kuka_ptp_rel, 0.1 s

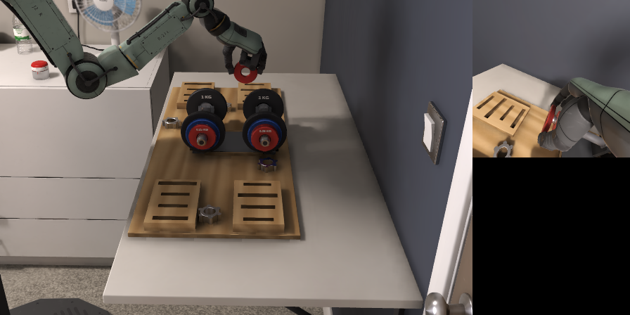R joints 10 19 106 0 -83 28, 694 -77 178, 17 26 -95, 84 -54 1, 41, tips 19 16 149, 19 97 150, 8 54 76, -13 52 68. Torso joints 787. Base. Camera -144 -1385 738, 46 75 -48, 85 -52 1

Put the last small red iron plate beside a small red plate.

PTP_REL {A1 2.76, A2 -1.06, A3 2.21, A4 1.80, A5 -1.27, A6 -2.16}
GRIP(25.1)
